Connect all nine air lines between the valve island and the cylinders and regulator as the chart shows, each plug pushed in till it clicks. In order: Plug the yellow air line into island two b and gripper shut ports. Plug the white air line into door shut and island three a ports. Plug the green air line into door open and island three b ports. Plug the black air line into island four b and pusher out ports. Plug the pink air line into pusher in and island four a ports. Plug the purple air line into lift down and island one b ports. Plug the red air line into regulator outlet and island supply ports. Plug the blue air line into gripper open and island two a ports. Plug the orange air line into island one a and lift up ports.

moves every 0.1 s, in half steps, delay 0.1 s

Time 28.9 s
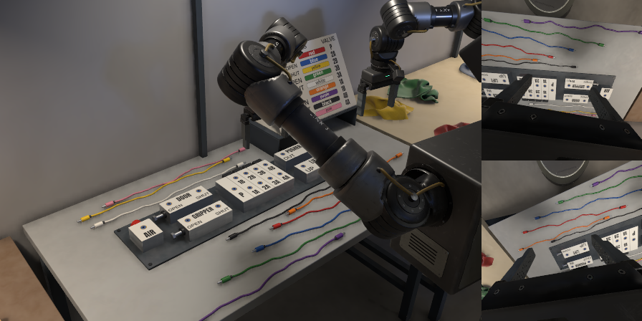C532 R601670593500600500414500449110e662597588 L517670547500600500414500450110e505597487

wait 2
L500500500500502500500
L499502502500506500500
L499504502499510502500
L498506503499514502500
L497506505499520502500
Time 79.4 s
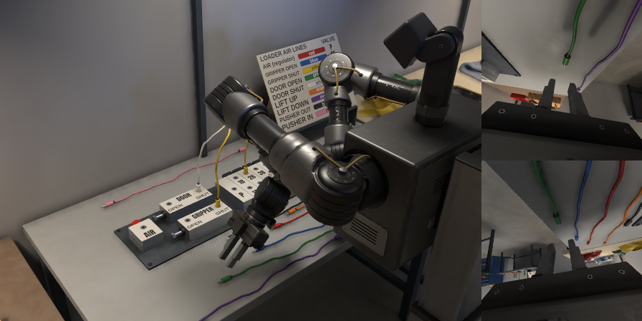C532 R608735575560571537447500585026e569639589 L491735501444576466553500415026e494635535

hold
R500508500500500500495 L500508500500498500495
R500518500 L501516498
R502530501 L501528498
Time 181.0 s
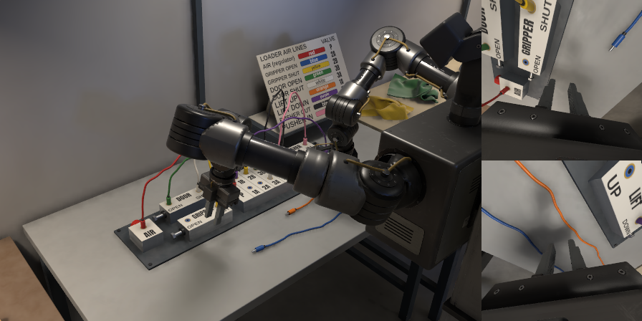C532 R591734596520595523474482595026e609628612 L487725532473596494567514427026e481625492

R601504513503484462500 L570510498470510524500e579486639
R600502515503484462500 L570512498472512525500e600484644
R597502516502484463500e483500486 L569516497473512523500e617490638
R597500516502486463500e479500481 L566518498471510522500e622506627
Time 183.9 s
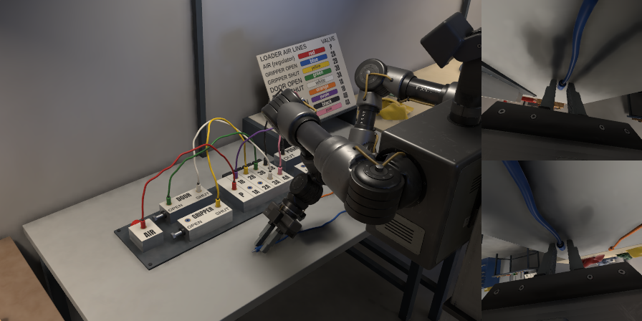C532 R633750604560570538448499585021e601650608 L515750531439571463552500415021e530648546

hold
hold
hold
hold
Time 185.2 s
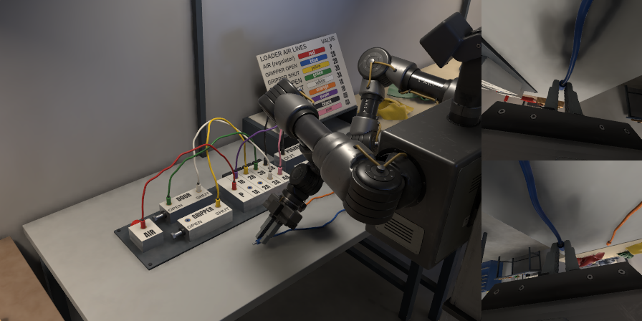C532 R630740603557574535451497587012e604638609 L515741532443574465553502416012e525638543

R464442486500514529500 L476470501522490481500
R456450483500518533500 L468482501526490479500
R448454481499518535500 L465490499527490477500
R441458481499518535500 L464494500527490477500
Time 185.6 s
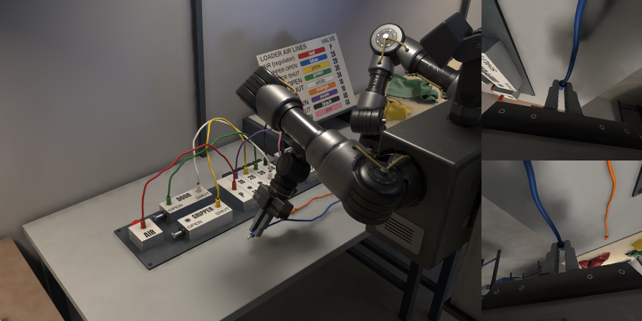C532 R622729599543585530463487592012e611623612 L509736532456586475560508420012e509627531

R432460480500518536500 L461492501527488477500e398490400
R425464480500520536500 L460494503527488477500e395506386
R415468476500520536500 L458494502527488477500e400514375
R410472477500518536500 L458494502527490477500e412522371
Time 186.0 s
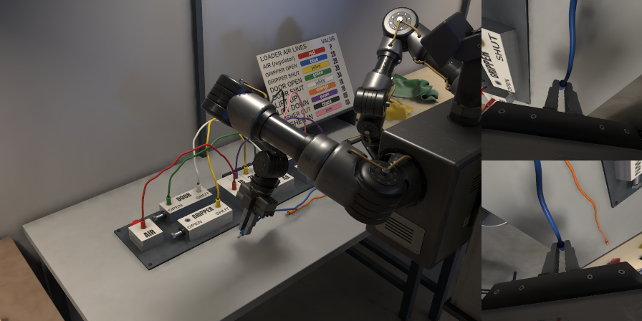C532 R605721594522594525482479596012e616613612 L500735533474596492569512428012e489627509

R407478478500518536500 L459492504527490477500e423530369
R406482479499518538500 L461490505527488477500e439534374
R402486482499518538500 L460488507526488479500e452536380
R398490484500518536500 L458486506526488479500
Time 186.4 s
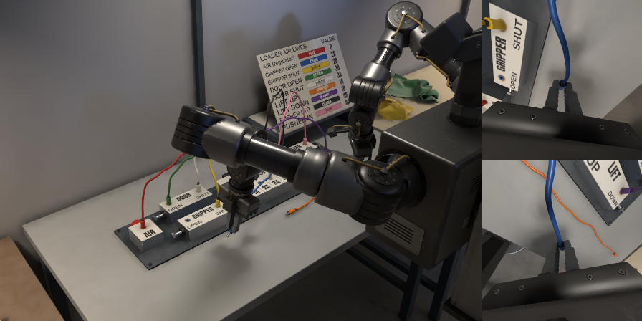C532 R588717590503597523498477597012e616610610 L493733534488599506575513435012e476633484

R397494483500518536500 L455486507527490477500
R398498484500518536500 L455486507527490477500
R398500488499518538500e474516485 L454484508529488478500
R401502491500518536500e473520487 L456482509529488478500
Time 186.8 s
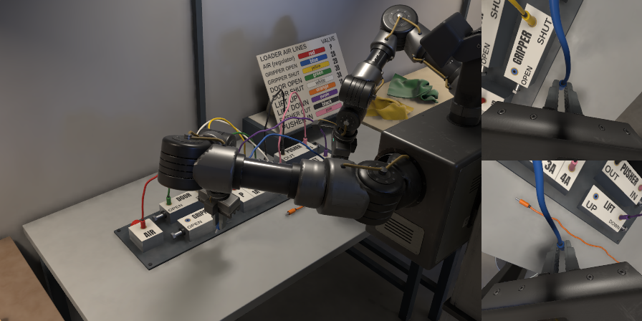C532 R564717587479595524518479596012e611613607 L482729535503596527583512445012e472638463

R402504496502518537500e470528488 L454480508527488477500
R404508497502518537500e469534489 L454480508527490477500
R405512500499518538500e470538490 L451480509527490477500
R409516505499518538500 L450482508529488478500
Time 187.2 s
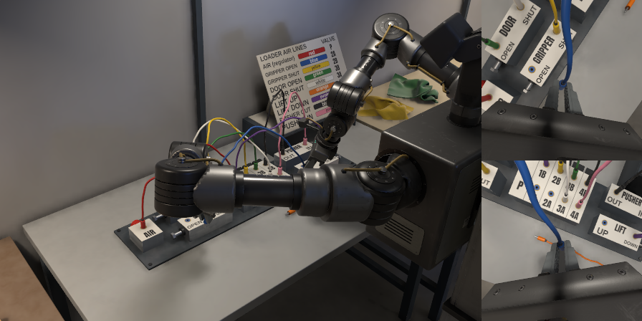C532 R547718586462588528533485593012e604619604 L474726537514589542588508453012e472642449

R414518511502518537500 L451486506527488477500
R419520514502518537500 L452488507527488477500
R432522516500516533500 L458496506525490480500
R446520517500514529500 L465500506521492485500
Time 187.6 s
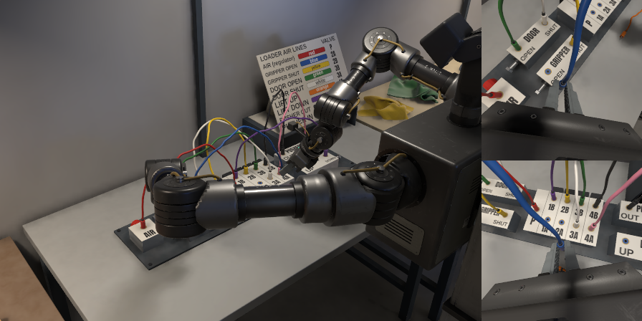C532 R530722588446577533547495588012e599629603 L464724538523577559592503461012e473647442

R462516514501510520500 L476500504515494488500
R477510509501506513500 L486500503510496492500
R490506505 L493500500
R498502503501500503500
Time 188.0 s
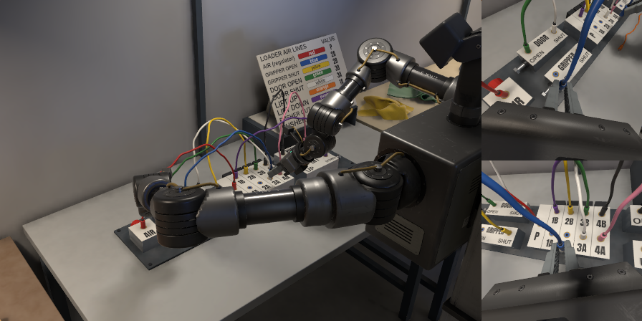C532 R524724590440571537552500585012e598635603 L461724538526571566593500464012e473650441

R502500501
hold
L502500501
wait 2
L502500501
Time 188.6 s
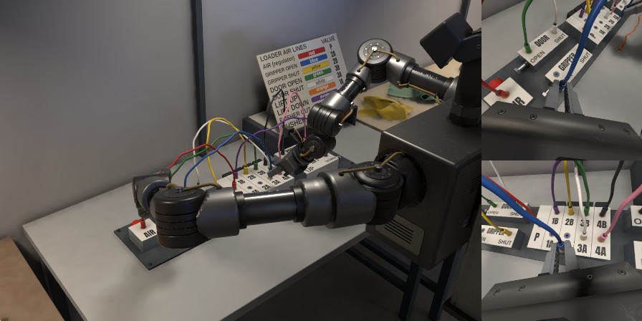C532 R525724591439571537552500586012e598635603 L461724538526571566593500464012e473650441

L503500502
R500500500
hold
hold
R497502505 L499500504
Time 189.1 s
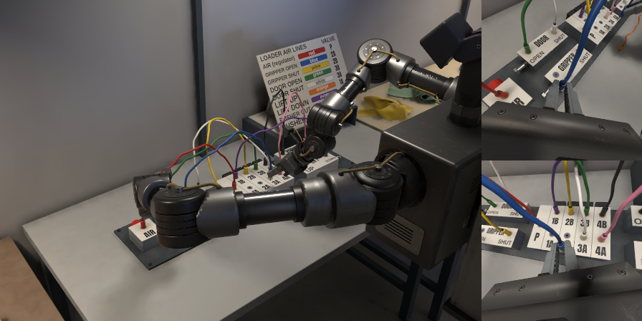C532 R524724591439571537552500586012e598635603 L461724539526571566593500464012e473650441

R492504509 L501504513
R486510517 L502508523
R480512523 L503512533
R476516530 L504516538
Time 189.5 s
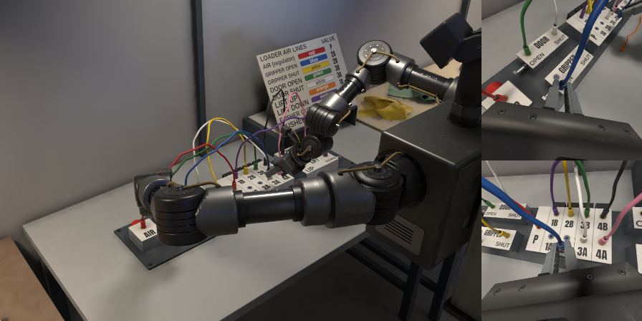C532 R522726594440571537552500586012e598637604 L461726543526571566593500463012e473651445

R474520529e497516501 L504520538
R480522523 L504522531
R485520516 L501522524
R492522509 L501522513
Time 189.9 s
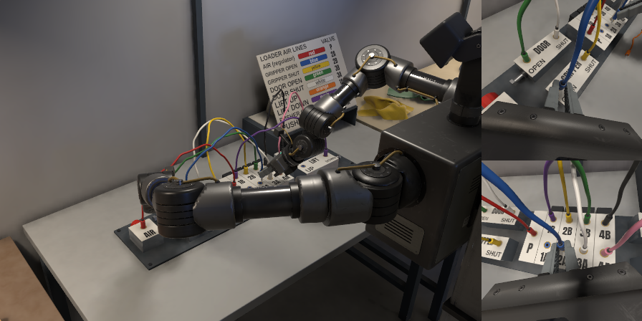C532 R517730599440571537552500586012e598640604 L461731550526571566593500464012e472653452

R498522503 L501520506
R502520501 L500518500
R501516498 L500516500
R501514498 L501514498
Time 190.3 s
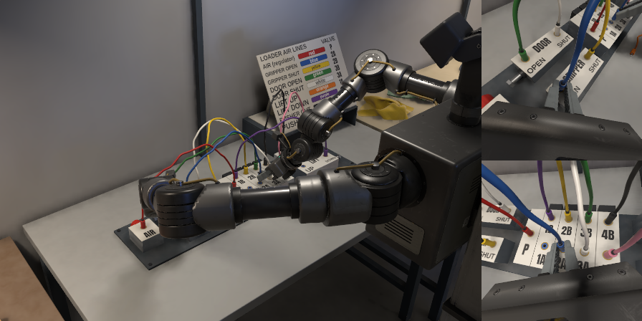C532 R517734599439570537552500586012e598643604 L462733550526570566593500464012e472655453

R500512500 L501512498
hold
hold
R500514500 L501518498498500499500
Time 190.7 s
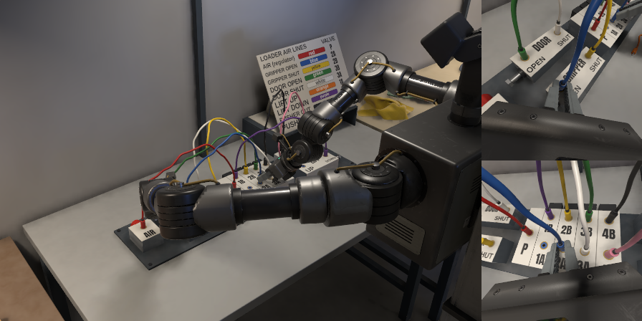C532 R517734599439570537552500586012e597644604 L462734550525570566593501464012e472656453

R500522500e503526507 L501528498
R500528500e506532506 L501534498
R500530500e506530506 L500536500
R500526500e503522507 L500534500
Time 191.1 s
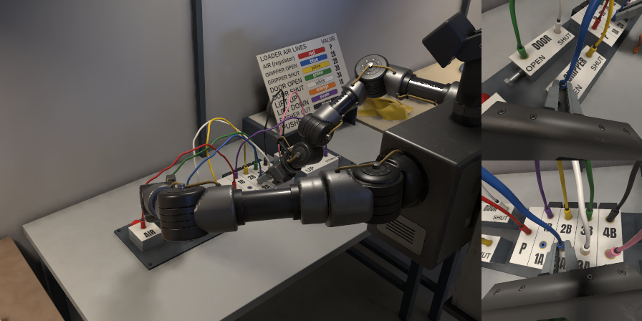C532 R517736599438569538552500585012e598648605 L462736550525569568593501464012e472658454

Re500514500
R500518500 L500524500
R500508500 L501512498
R500502500 L501504498
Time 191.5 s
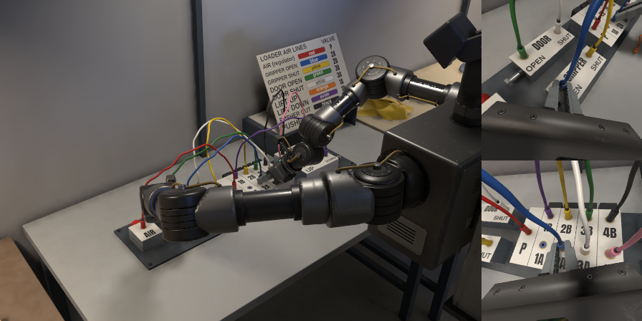C532 R517736599438569538552500585012e599648605 L462736550525569567593501464012e472657453

R500496500 L501498498
R503500499
R503502499 L501502498
R503504499 L501504498
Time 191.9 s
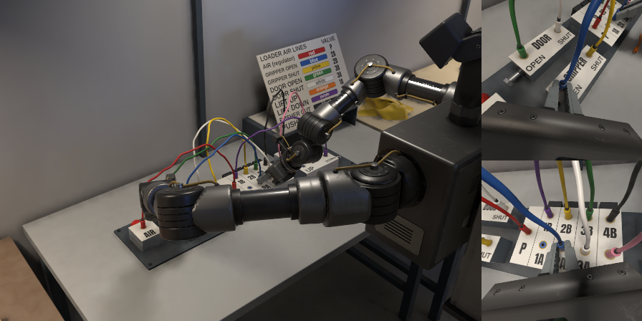C532 R517736599439570537552500586012e599647606 L462736550526570566593500464012e472657453

hold
hold
R500500500500500500500 L500500500500500500500
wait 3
R500500500500500500515 L500500500500500500514
R500500500500500500514
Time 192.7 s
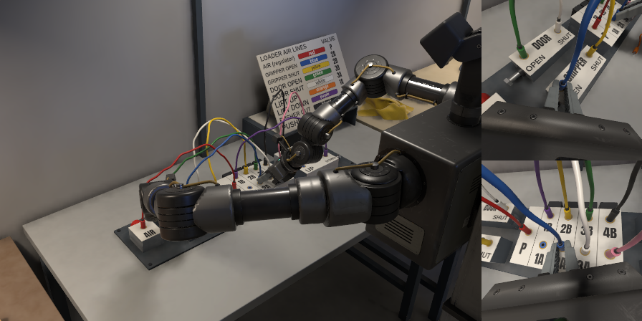C532 R517736599439570537552500586013e599648606 L462736550526570567593500464012e472657453

hold
hold
hold
R507494497 L499494494
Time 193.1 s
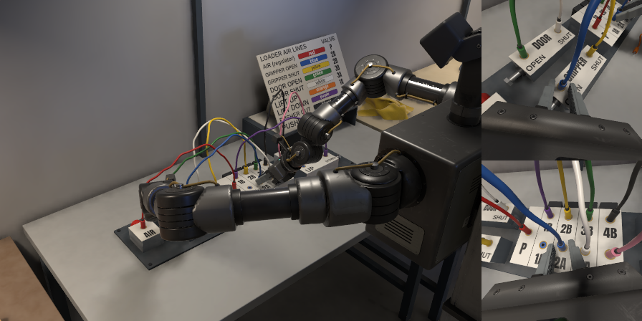C532 R517736599439570537552500586026e599648606 L461736550526570567593500464026e472657453

R515486491498500499500 L495486485498500499500
R529472488501498496500 L497472472497500501500
R540460486501496491500 L501460465493500503500
R550452489504490486500 L513452461488502507500
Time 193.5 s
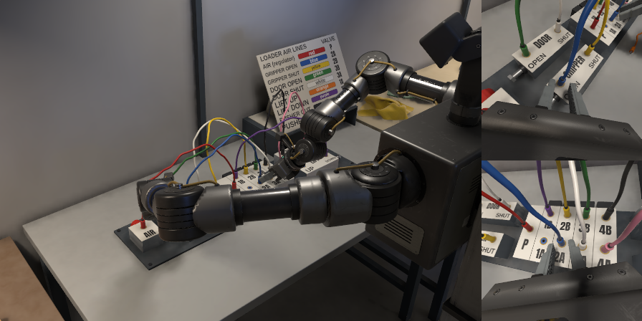C532 R523729597441572536550498587026e601643607 L461730544525572564593500464026e472653448

R557448494505486482500 L525450461483502508500
R558450502505482474500 L538452467476502511500
R558452509505480470500 L548456474474504511500
R558456514507478467500 L554456476472504513500
